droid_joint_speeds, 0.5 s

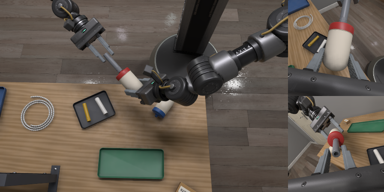R joints -16 92 -15 118 3 23 86, 467 -367 219, 56 77 -31, 71 -64 -29, 28. L joints 90 -16 -113 49 -23 38 -126, 548 -255 173, -20 -72 -66, -83 48 -28, 54. Torso joints 748. Camera 828 -168 903, -33 -6 -94, -18 98 0

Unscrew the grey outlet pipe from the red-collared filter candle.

[0.08, -0.02, -0.04, 0.00, -0.05, -0.01, 1.67, 1.00, 0.00, 0.00, 0.00, 0.00, 0.00, 0.00, 0.00, 0.59, 0.000]
